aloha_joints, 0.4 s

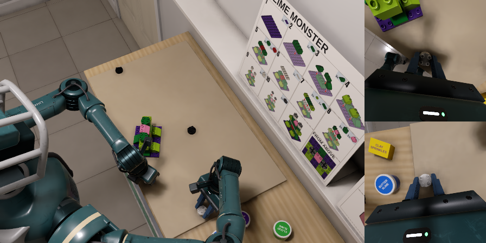R joints 99 58 -119 97 -68 84 -132, 377 -307 32, -41 11 -91, 27 96 0, 30. L joints 78 -2 -94 100 -115 93 108, 350 -95 35, 22 2 -97, 8 -100 0, 30. Torso joints 391. Base. Camera 2 -597 1242, 41 38 -83, 65 -76 -4
[1.359, -0.037, -1.644, 1.752, -2.007, 1.616, 1.878, 0.27, 1.725, 1.015, -2.082, 1.692, -1.189, 1.464, -2.310, 0.27, 0.391, 0.000, 0.000, 0.000]

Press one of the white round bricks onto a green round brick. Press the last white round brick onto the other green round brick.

[1.429, -0.020, -1.555, 1.783, -1.921, 1.694, 1.897, 0.17, 1.725, 1.015, -2.082, 1.692, -1.189, 1.464, -2.309, 0.16, 0.391, 0.000, 0.000, 0.000]
